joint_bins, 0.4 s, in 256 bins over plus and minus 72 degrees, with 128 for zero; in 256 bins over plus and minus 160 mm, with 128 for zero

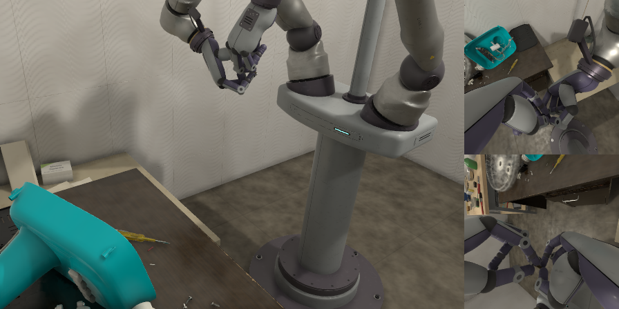R joints -14 45 74 39 76 34, 461 38 1000, -68 74 -4, 40 33 -85, 0, tips 18 42 113, 24 57 114, 6 32 79, -11 28 71. L joints -29 35 75 -10 71 38, 490 37 1032, -54 -23 -81, -84 3 55, 1, tips 16 -44 136, 23 -62 138, 5 -61 137, -11 -29 84. Camera 1171 747 1340, -58 -65 -49, -76 65 5

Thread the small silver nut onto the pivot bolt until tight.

128 128 128 128 128 128 0 128 128 128 128 127 127 128 128 128 128 128 128 147 134 113 180 137 26 0 129 129 129 128 128 128 128 129 128 128 129 122
